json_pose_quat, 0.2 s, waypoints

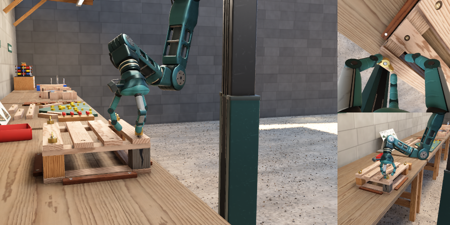R 262 330 135, 0 0 -100, 50 -87 0, 60, tips 0 -39 152, 33 19 153, -33 19 153. Base. Camera 173 1365 306, -2 -99 -13, -100 2 0
{"arm": {"position": [0.262, 0.330, 0.135], "rotation": [0.002, 0.966, 0.257, 0.001], "gripper": 0.060, "thumb": [0.000, -0.039, 0.152], "index": [0.033, 0.019, 0.153], "middle": [-0.033, 0.019, 0.153]}, "base": [0.000, 0.000, 0.000]}

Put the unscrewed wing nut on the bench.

{"arm": {"position": [0.246, 0.327, 0.135], "rotation": [-0.002, 0.969, 0.249, 0.001], "thumb": [0.000, -0.038, 0.152]}}
